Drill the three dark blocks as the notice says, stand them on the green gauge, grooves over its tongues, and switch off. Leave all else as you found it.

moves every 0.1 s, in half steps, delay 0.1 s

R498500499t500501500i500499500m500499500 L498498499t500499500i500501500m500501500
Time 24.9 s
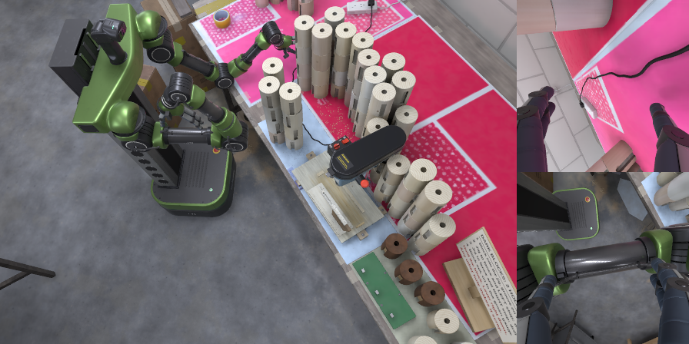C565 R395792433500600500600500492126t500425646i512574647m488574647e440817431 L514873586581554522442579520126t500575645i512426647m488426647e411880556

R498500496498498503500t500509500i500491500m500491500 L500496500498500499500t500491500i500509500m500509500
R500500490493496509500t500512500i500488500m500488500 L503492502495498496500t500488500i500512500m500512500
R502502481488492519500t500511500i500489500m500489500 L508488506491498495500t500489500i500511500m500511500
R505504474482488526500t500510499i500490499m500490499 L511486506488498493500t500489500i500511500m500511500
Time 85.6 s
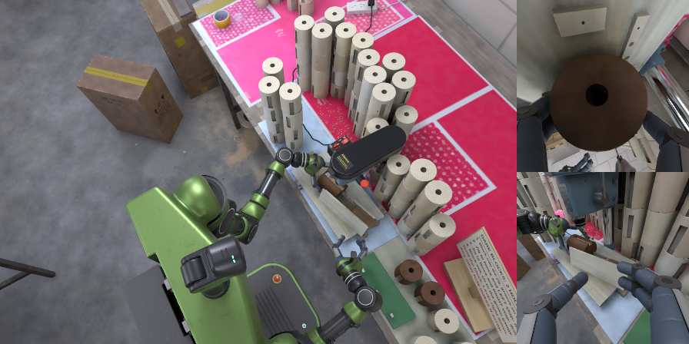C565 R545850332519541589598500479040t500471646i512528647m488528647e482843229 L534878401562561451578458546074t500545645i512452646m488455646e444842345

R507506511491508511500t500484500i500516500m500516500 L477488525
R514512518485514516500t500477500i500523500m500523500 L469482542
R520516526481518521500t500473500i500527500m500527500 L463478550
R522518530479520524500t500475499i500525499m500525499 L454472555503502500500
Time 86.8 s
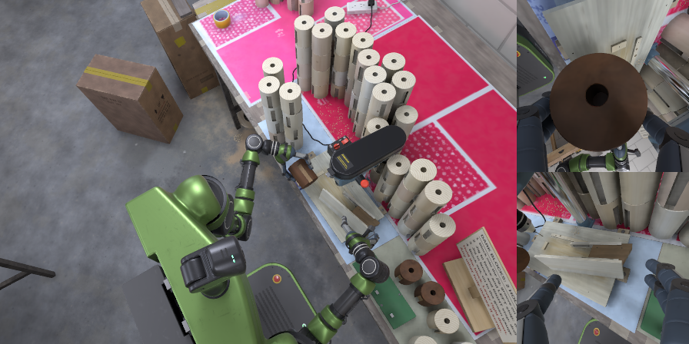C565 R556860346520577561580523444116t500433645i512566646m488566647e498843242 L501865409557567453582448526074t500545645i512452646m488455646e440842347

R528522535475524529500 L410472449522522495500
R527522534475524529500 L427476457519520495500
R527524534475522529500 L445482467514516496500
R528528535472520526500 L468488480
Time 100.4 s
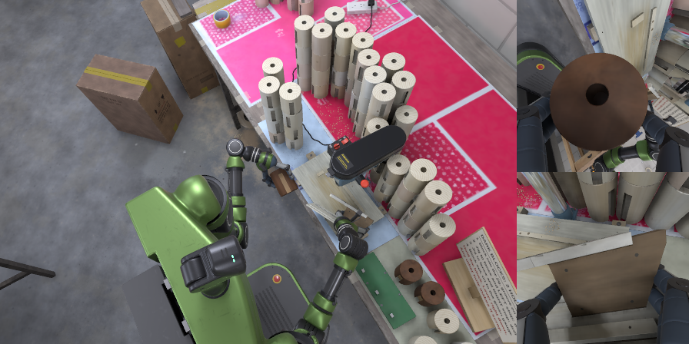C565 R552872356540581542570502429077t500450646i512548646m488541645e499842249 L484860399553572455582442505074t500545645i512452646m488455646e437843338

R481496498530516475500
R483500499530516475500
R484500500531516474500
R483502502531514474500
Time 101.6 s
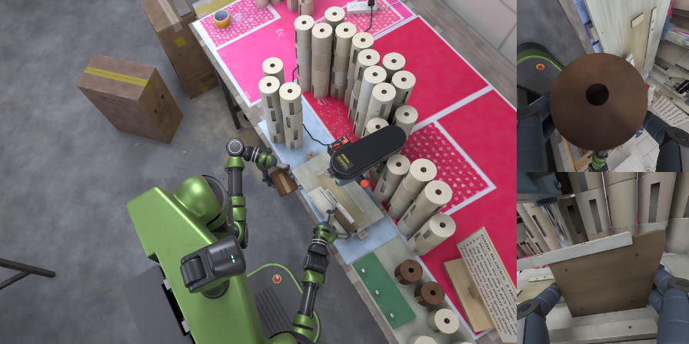C565 R546874360580522556555512417077t500450646i512548646m488541645e490843232 L484860399553572455582442505074t500545645i512452646m488455646e437843338

R486520514525506471500
R490518513520506475500
R493514509515504481500
R495506503509502489500
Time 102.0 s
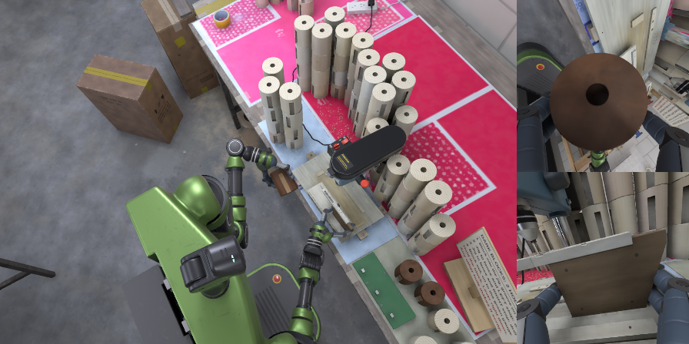C565 R544877363584500555554514417077t500450646i512548646m488541645e492843239 L484860400553572455582442505074t500545645i512452646m488455646e437843338

hold
hold
hold
hold
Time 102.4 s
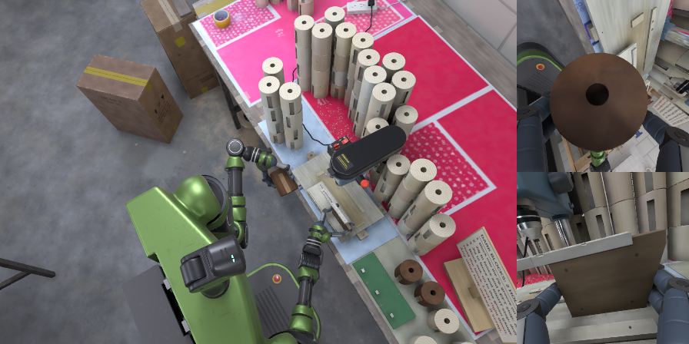C565 R543878363584496554554514417077t500450646i512548646m488541645e493843242 L484860399553572455582442505074t500545645i512452646m488455646e437843338

hold
hold
hold
hold
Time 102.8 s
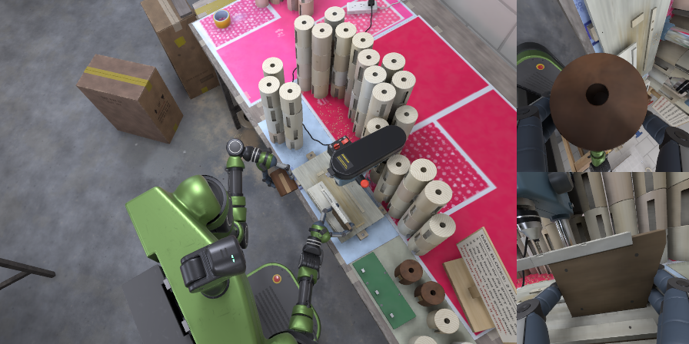C565 R543878363584496554554514417077t500450646i512548646m488541645e493843242 L484860399553572455582442505074t500545645i512452646m488455646e437843338

hold
Rt500530495i500476499m500478499
hold
hold
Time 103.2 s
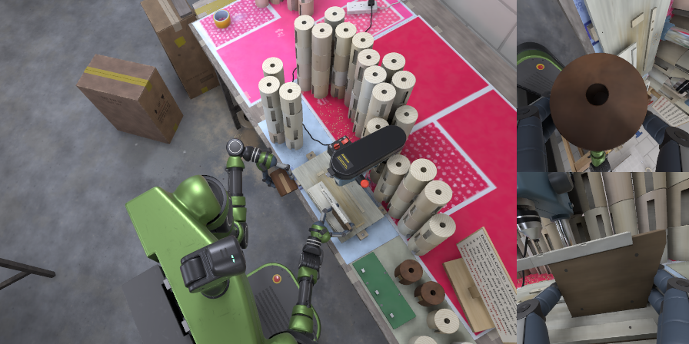C565 R543878363584496554554514417077t500450645i512548646m488541646e493843242 L484860399553572455582442505074t500545645i512452646m488455646e437843338

hold
hold
hold
hold
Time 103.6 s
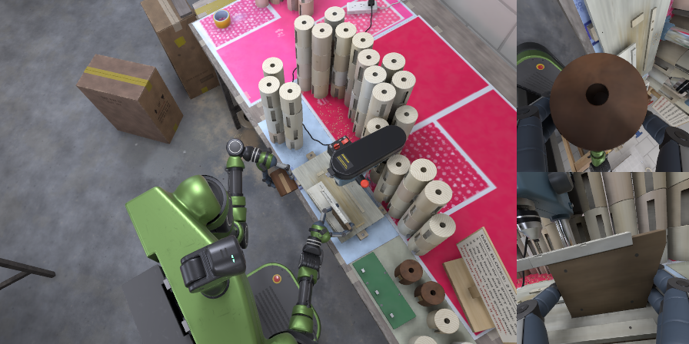C565 R543878363584496554554514417077t500450644i512548646m488541646e493843242 L484860399553572455582442505074t500545645i512452646m488455646e437843338

hold
hold
hold
hold
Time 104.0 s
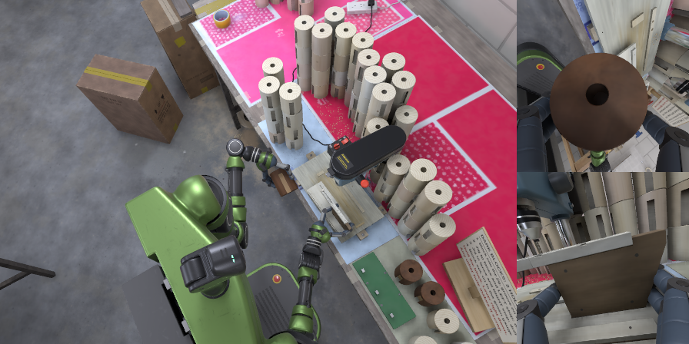C565 R543878363584496554554514417077t500450644i512548646m488541646e493843242 L484860399553572455582442505074t500545645i512452646m488455646e437843338

hold
hold
hold
hold
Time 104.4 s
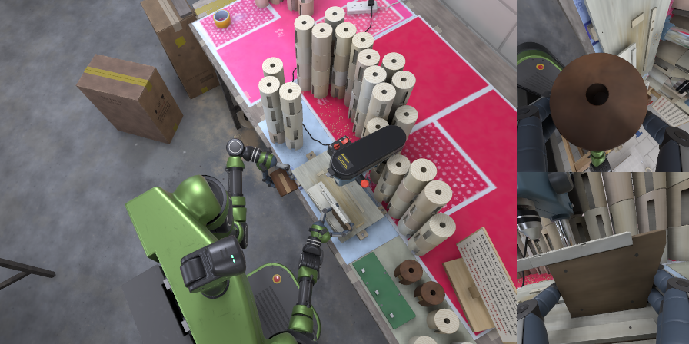C565 R543878363584496554554514417077t500450644i512548646m488541646e493843242 L484860399553572455582442505074t500545645i512452646m488455646e437843338

hold
hold
hold
hold
